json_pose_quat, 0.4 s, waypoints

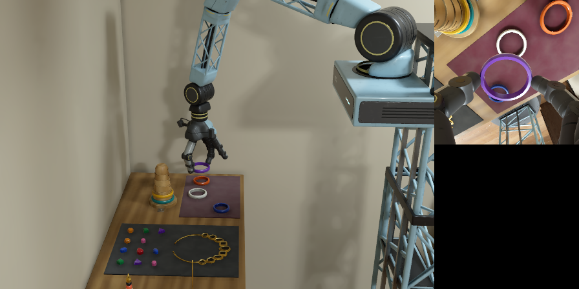R 593 -363 146, 0 -1 -100, -62 -78 1, 70, tips 0 -48 176, 30 103 172, 0 45 178, -30 109 170. Camera 472 1618 1059, 3 -92 -39, -100 -3 0
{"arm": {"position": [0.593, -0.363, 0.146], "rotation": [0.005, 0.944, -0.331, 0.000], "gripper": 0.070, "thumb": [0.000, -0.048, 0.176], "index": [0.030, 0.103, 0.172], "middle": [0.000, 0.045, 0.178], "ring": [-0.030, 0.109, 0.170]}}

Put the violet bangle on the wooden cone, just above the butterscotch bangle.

{"arm": {"position": [0.712, -0.334, 0.190], "rotation": [0.006, 0.970, -0.242, 0.000], "gripper": 0.055, "thumb": [0.000, -0.043, 0.176], "index": [0.030, 0.103, 0.173], "middle": [0.000, 0.038, 0.178], "ring": [-0.030, 0.113, 0.166]}}
